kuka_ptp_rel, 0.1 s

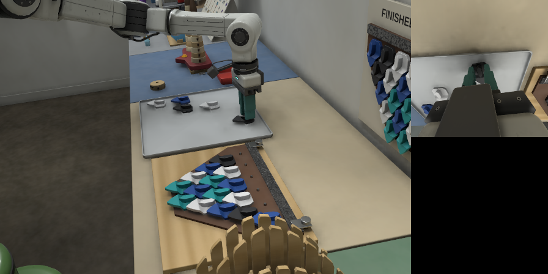R joints -51 68 88 80 -67 -87 -36, 882 57 829, 0 0 -100, 12 -99 0, 23. Torso joints 437. Base. Camera 627 -957 1334, 11 87 -48, 98 -18 -10

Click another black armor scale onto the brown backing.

PTP_REL {A1 0.04, A2 -0.08, A3 0.02, A4 -0.25, A5 0.06, A6 0.12, A7 0.18}
GRIP(0.0)
